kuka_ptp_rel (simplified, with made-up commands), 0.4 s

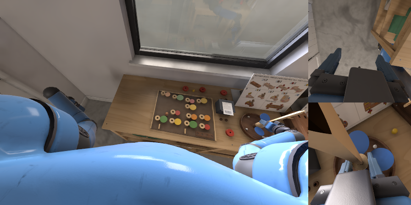R joints 66 34 53 33 -59 -54, 442 -773 907, 62 -25 -74, -38 -93 0, 42. L joints 60 27 77 0 -104 -60, 341 659 917, 0 0 -100, 0 -100 0, 94. Torso joints 742. Base. Camera 94 10 1650, 47 7 -88, 15 -99 0

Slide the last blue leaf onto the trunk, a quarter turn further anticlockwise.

R: PTP_REL {A1 -0.02, A2 -0.04, A3 0.25, A4 -0.17, A5 -0.17, A6 0.08}
R: GRIP(53.0)
